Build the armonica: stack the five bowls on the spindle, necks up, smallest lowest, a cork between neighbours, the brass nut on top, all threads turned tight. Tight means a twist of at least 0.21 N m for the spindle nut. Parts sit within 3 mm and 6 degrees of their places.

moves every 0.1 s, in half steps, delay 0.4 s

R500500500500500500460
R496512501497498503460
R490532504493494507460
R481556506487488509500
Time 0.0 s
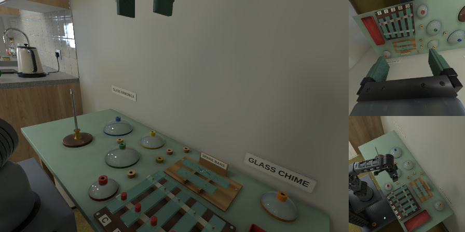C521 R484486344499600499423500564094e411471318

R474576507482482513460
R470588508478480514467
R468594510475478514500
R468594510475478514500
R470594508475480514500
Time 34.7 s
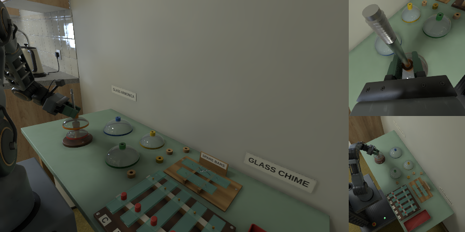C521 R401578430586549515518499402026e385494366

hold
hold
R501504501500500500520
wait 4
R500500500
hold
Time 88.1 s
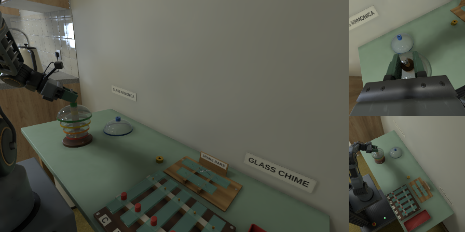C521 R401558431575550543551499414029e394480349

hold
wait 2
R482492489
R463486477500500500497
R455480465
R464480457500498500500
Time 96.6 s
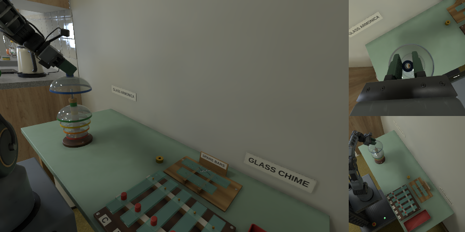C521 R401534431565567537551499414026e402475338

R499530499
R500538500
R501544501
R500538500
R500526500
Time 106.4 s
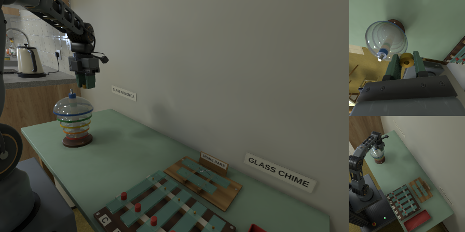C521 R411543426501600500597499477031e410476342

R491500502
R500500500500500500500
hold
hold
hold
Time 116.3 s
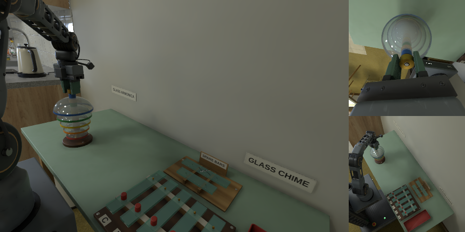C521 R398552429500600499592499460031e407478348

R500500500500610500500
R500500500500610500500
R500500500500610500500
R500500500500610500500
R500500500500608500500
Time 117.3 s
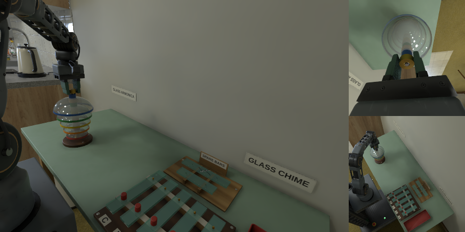C521 R398552429500600499426500433031e407478348

R500500500500610500500
R500500500500610500500
R500500500500608500500
R500500500500608500500
R500500500500610500500
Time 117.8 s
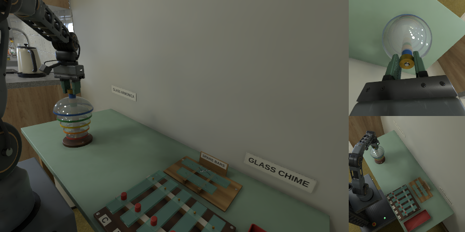C521 R398552429500600499404501528031e407478348

R500500500500610500500
R500500500500610500500
R500500500500610500500
R500500500500610500500
R500500500500608500500
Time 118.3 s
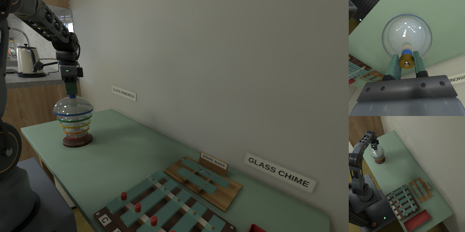C521 R398552429501600499472501596031e407478348

R500500500500608500500
R500500500500610500500
R500500500500602500500
R500500500500564500500
R500500500500524500500
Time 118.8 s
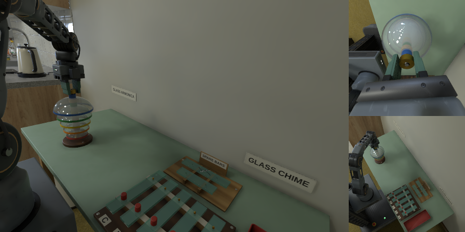C521 R398553429500600499566500575031e407478348

hold
hold
R500500500500500500510
R500500500500500500508
hold
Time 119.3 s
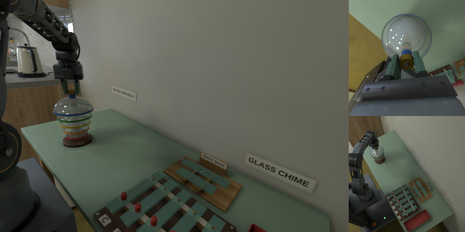C521 R398553429500600499594500535031e407478348

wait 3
R500500500500492500500
R501500501500456500500
R501498501500416500500
R500498500500394500500
R500500500500390500500
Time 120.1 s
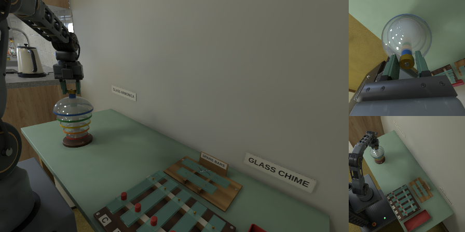C521 R398553429500600499594500535039e407478348

R500500500500392500500
R500500500500392500500
R500500500500390500500
R500500500500390500500
R500500500500390500500
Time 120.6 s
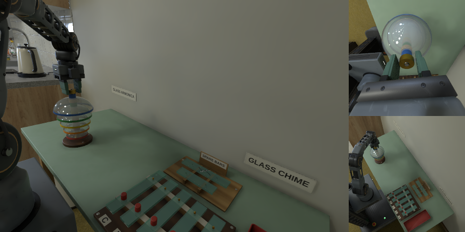C521 R398552429501600499538500592039e407478348

R500500500500390500500
R500500500500390500500
R500498500500392500500
R500498500500392500500
R500500500500390500500
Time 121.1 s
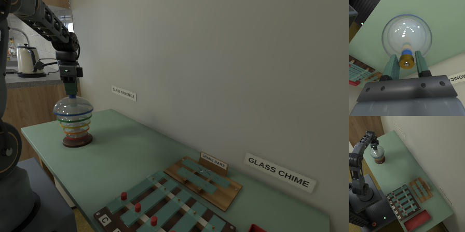C521 R398552429501600500442501581039e407478348

R500500500499390499500
R500500500499392499500
R500500500500392500500
R500500500500390500500
R500500500500390500500
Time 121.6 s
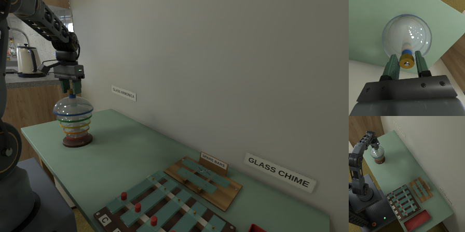C521 R398552429500600500400500494039e407478348

R499500499500390500500
R499500499500390500500
R500498500500392500500
R500498500500392500500
R501500499500390500500
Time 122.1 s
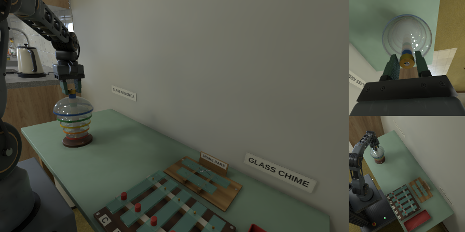C521 R398552429500600499451500413039e407478348

R501500499500390500500
R501500499500392500500
R500500500500392500500
R500500500500398500500
R501500501500436500500
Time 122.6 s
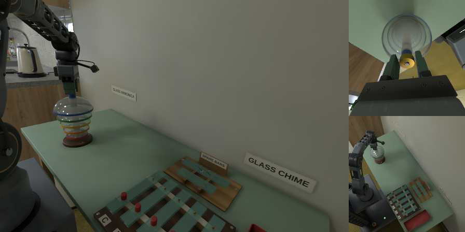C521 R398552429500600499548499413039e407478348

R501500501500476500500
hold
R499500499500500500461
hold
hold
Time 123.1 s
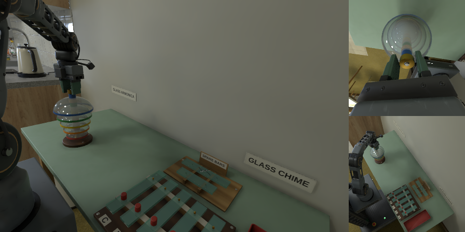C521 R398552429500600499596499472039e407478348

hold
R500498500
hold
R500498500500508500500
R500498500500546500500
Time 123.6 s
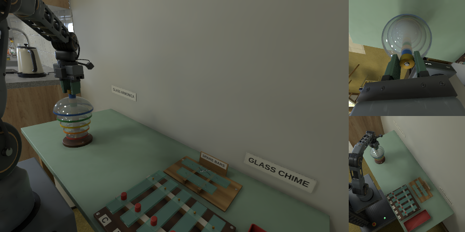C521 R398552429500600499596499473031e407478348

R500498500500586500500
R500500500500604500500
R500500500500608500500
R500500500500610500500
R500500500500610500500
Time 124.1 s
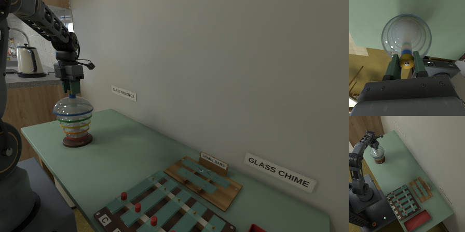C521 R398552429500600499588499452031e407478348

R500498500500610500500
R500498500500608500500
R500498500500608500500
R500498500500610500500
R500498500500610500500
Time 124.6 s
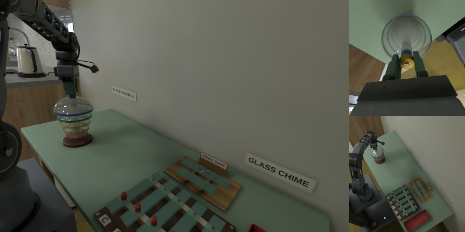C521 R398552429500600499507499400031e407478348

R500498500500608500500
R500498500500610500500
R500498500500610500500
R500498500500610500500
R500498500500610500500
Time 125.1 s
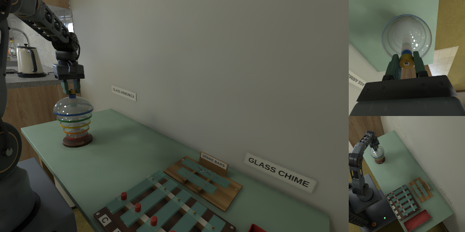C521 R398552429500600499414500449031e407478348

R500498500500610500500
R500498500500610500500
R500498500500610500500
R500498500500608500500
R500498500500608500500
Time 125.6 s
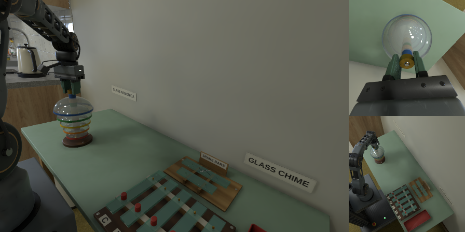C521 R398552429500600499411500546031e407478348

R500498500500610500500
R500498500500610500500
R500498500500610500500
R500498500500610500500
R500498500500608500500
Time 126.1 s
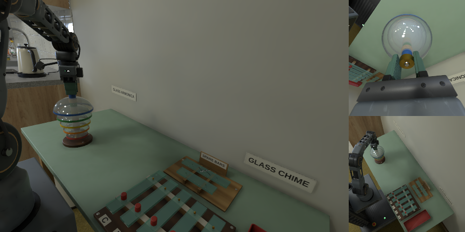C521 R398553429500600500482501598031e407478348

R500498500500608500500
R500498500500602500500
R500498500500566500500
hold
hold
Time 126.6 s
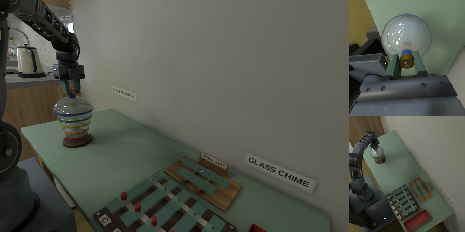C521 R398553429501600499573500568031e407478348

hold
R500498500500500500510
R500498500500500500508
hold
hold
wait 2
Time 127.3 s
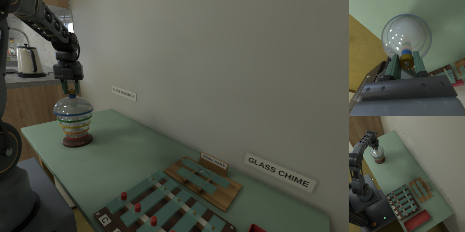C521 R398553429501600499594500535031e407478348

R500500500500476500500
R500500500500434500500
R501500501500402500500
R501500501500392500500
R500500500500390500500
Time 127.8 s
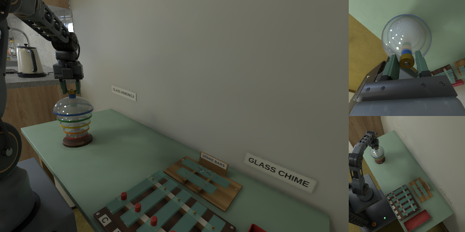C521 R398552429501600499593500536039e407478348

R500500500500390500500
R500500500500390500500
R500500500500392500500
R500500500500392500500
R500500500500390500500
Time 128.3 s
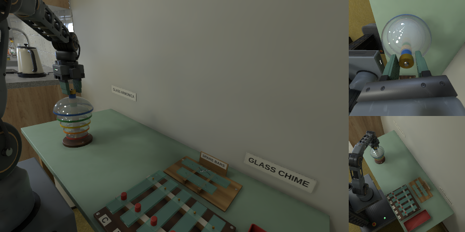C521 R398552429500600500529500596039e407478348

R500500500499390499500
R500500500499392499500
R500500500500392500500
R500500500500390500500
R500498500500390500500
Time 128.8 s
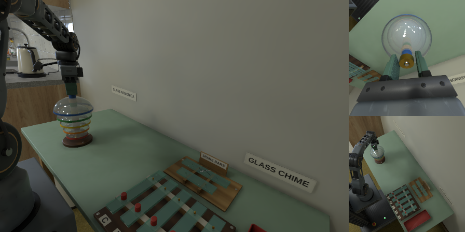C521 R398552429501600500427501568039e407478348

R500498500500392500500
R500500500500392500500
R499500499500390500500
R499500499500390500500
R500500500500390500500
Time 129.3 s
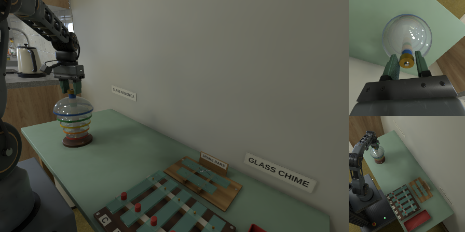C521 R398552429500600500403500475039e407478348

R501500499500390500500
R501500499500390500500
R500498500500390500500
R500498500500392500500
R500500500501392499500
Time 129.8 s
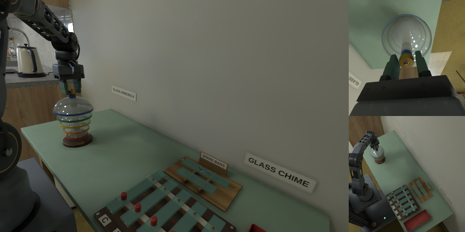C521 R398552429500600499470500405039e407478348

R501500499501390499500
R500500500500390500500
R500500500500392500500
R500500500500416500500
R501498499500458500500
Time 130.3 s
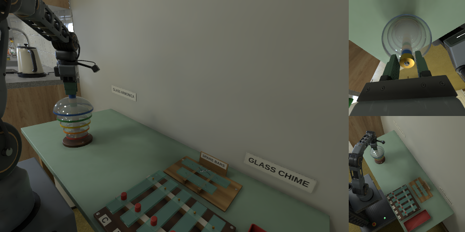C521 R398552429500600500565500424039e407478348

R500498500500488500500
R500500500
R500500500500500500461
hold
hold
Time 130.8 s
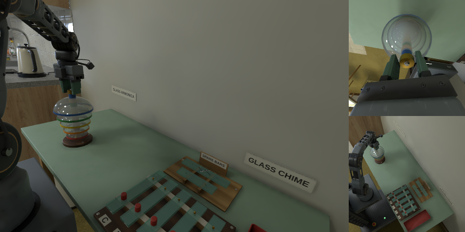C521 R398552429500600500596500473039e407478348

hold
hold
hold
R500500500500526500500
R500500500500568500500
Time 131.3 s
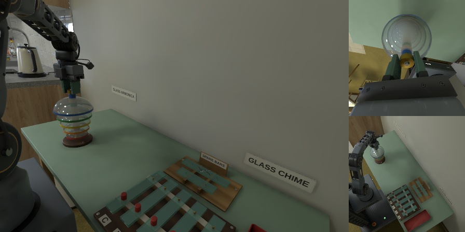C521 R398552429500600500596500473032e407478348

R500500500500598500500
R500500500500608500500
R500500500500608500500
R500500500500608500500
R500500500500610500500
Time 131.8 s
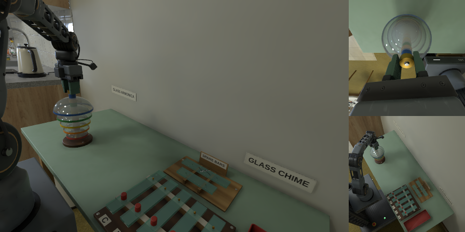C521 R398552429500600500577499436031e407478348

R500500500500610500500
R500500500500608500500
R500500500500610500500
R500500500500610500500
R500500500500610500500
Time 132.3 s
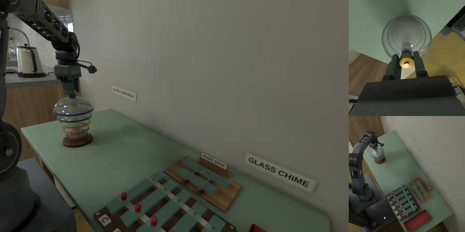C521 R398552429501600499487500401031e407478348

R500500500500610500500
R500500500500610500500
R500500500500608500500
R500500500500610500500
R500500500500610500500
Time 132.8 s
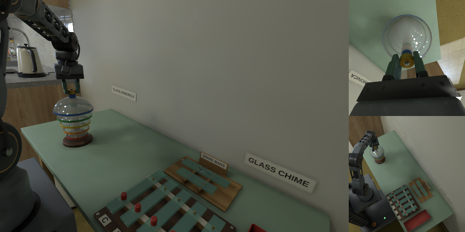C521 R398552429501600499409500459031e407478348

R500500500500610500500
R500500500500608500500
R500500500500608500500
R500500500500610500500
R500500500500610500500
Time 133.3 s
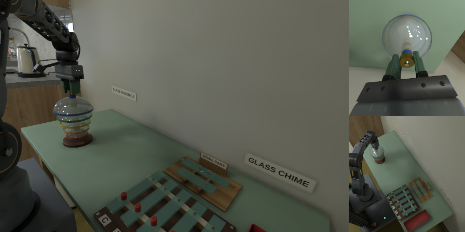C521 R398552429500600499417501555031e407478348

R500500500500610500500
R500500500500610500500
R500500500500610500500
R500500500500610500500
R500500500500610500500
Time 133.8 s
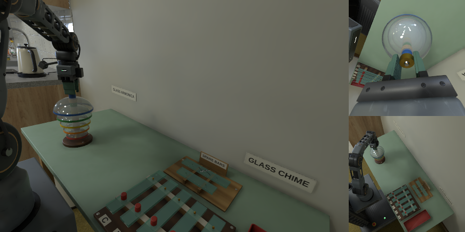C521 R398552429500600499512501599031e407478348

R500500500500608500500
R500500500500584500500
R500500500500542500500
hold
hold
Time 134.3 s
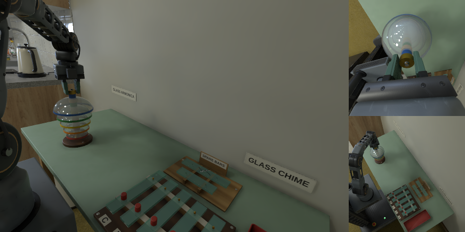C521 R398552429500600499590500544031e407478348

R500500500500500500510
R500500500500500500508
hold
hold
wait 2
R500500500500494500500
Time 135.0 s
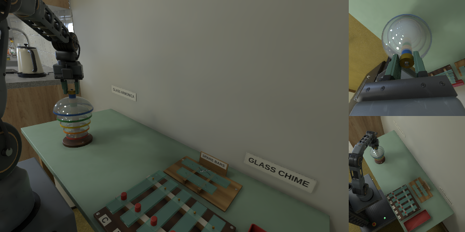C521 R398552429500600499594500535034e407478348

R500500500500456500500
R501500501500416500500
R501500501500398500500
R500500500500394500500
R500498500500394500500
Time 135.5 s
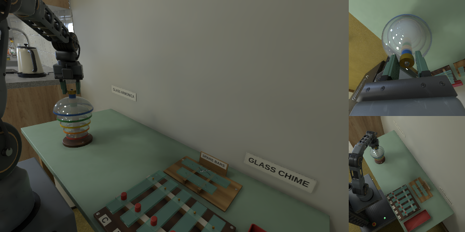C521 R398553429500600499588500547039e407478348

R500498500500394500500
R500500500500394500500
R500500500500394500500
R500500500500394500500
R500500500500394500500
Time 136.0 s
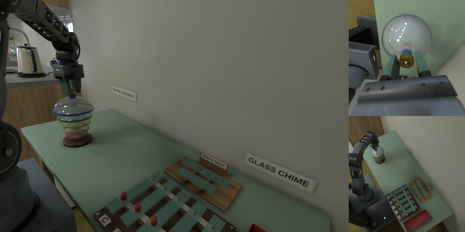C521 R398552429500600499512501599039e407478348

R500500500500394500500
R500500500500394500500
R500498500500394500500
R500498500500394500500
R500500500500394500500
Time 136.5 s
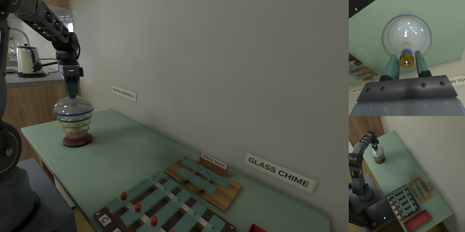C521 R398552429500600499424501565039e407478348

R500500500500400500500
R500500500500438500500
R500500500500478500500
hold
R500500500500500500461
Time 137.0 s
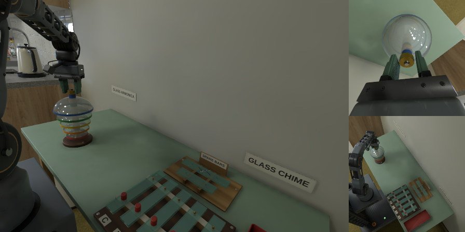C521 R398552429500600499403500475039e407478348

hold
hold
hold
hold
hold
R500500500500506500500
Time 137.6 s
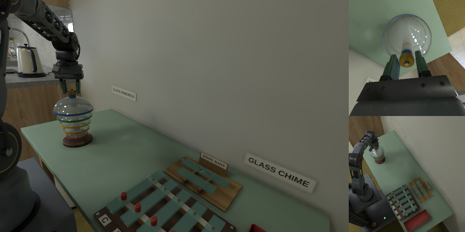C521 R398552429500600499406500465032e407478348

R500500500500542500500
R500500500500580500500
R500500500500598500500
R500500500500602500500
R500500500500602500500
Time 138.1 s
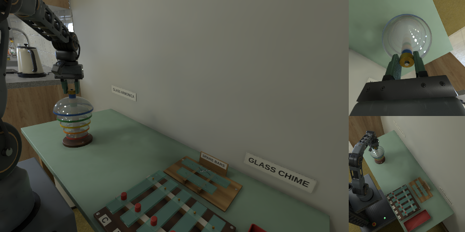C521 R398552429500600499401500485031e407478348

R500500500500602500500
R500500500500602500500
R500500500500602500500
R500500500500602500500
R500500500500602500500
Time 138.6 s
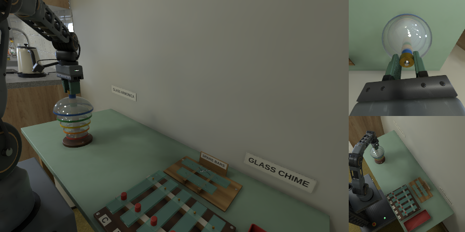C521 R398552429500600499423501564031e407478348

R500500500500604500500
R500500500500604500500
R499500501500602500500
R499500501500596500500
R500500500500562500500
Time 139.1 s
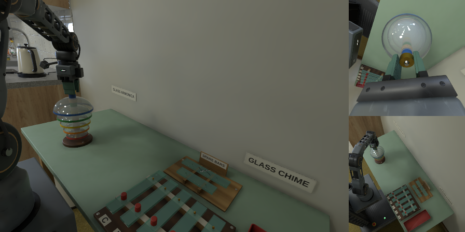C521 R398552429500600499507500600031e407478348

hold
hold
hold
R500500500500502500516
hold
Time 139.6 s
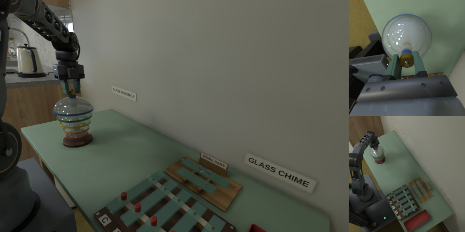C521 R398552429500600499565500576030e407478348

hold
hold
hold
hold
R500488500500500500514
R500464500
